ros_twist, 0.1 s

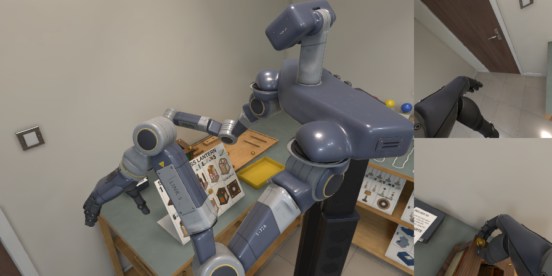R 548 -588 209, 0 0 -100, 55 -83 0, 18, tips 14 30 124, 24 63 125, 7 63 125, -9 41 57, -21 40 52. L 535 209 504, 0 0 -100, -100 0 0, 96, tips 15 12 123, 21 -106 124, 4 -106 125, -13 -107 122, -28 -104 102. Base. Camera 338 689 963, -3 -87 -49, -100 6 -4

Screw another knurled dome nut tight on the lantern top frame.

right_twist: {linear: {x: 0.000, y: 0.004, z: 0.001}, angular: {x: 0.00, y: -0.01, z: -1.51}}
right_gripper: {position: 0.003}
right_thumb: {thumb_x: 0.000, thumb_y: 0.000, thumb_z: 0.000}
right_index: {index_x: 0.000, index_y: 0.000, index_z: 0.000}
right_middle: {middle_x: 0.000, middle_y: 0.000, middle_z: 0.000}
right_ring: {ring_x: 0.000, ring_y: 0.000, ring_z: 0.000}
right_little: {little_x: 0.000, little_y: 0.000, little_z: 0.000}
left_twist: {linear: {x: 0.000, y: 0.000, z: 0.000}, angular: {x: 0.00, y: 0.00, z: 0.00}}
left_gripper: {position: 0.096}
left_thumb: {thumb_x: 0.000, thumb_y: 0.000, thumb_z: 0.000}
left_index: {index_x: 0.000, index_y: 0.000, index_z: 0.000}
left_middle: {middle_x: 0.000, middle_y: 0.000, middle_z: 0.000}
left_ring: {ring_x: 0.000, ring_y: 0.000, ring_z: 0.000}
left_little: {little_x: 0.000, little_y: 0.000, little_z: 0.000}
cmd_vel: {linear: {x: 0.000, y: 0.000}, angular: {z: 0.00}}
